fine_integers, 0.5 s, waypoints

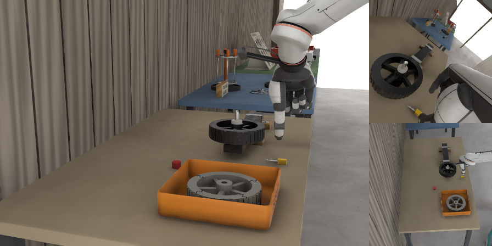R 671 -260 98, 0 -1 -100, 32 -95 1, 39, tips 22 25 176, 22 107 178, 9 62 104, -14 57 93, -30 56 84. Camera 269 808 382, 54 -81 -24, -83 -55 0
67089,-26016,9808,30916,5080,46,3854,2208,2470,17626,2214,10698,17759,871,6210,10421,-1393,5745,9269,-2992,5566,8381

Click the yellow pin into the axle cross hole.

66077,-26004,4465,30963,4825,-12,4749,2129,1902,17698,2151,11397,17823,872,6184,10570,-1396,5745,9412,-3020,5591,8423
